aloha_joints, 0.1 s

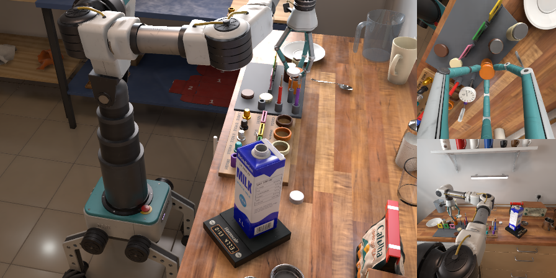R joints 100 13 -85 93 96 -96 72, 578 73 993, 0 0 -100, 99 16 0, 33, tips 0 -22 198, 21 13 199, -20 12 199. Torso joints 313. Base. Camera 582 -1231 1770, -16 76 -63, 98 21 0
[1.741, 0.228, -1.480, 1.632, 1.672, -1.679, 1.248, 0.19, 0.000, -0.022, 0.198, 0.021, 0.013, 0.199, -0.020, 0.012, 0.199, 0.313, 0.000, 0.000, 0.000]

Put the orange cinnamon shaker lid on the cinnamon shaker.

[1.741, 0.229, -1.480, 1.632, 1.672, -1.680, 1.249, 0.11, 0.000, -0.006, 0.193, -0.006, -0.001, 0.189, 0.008, 0.000, 0.189, 0.313, 0.000, 0.000, 0.000]
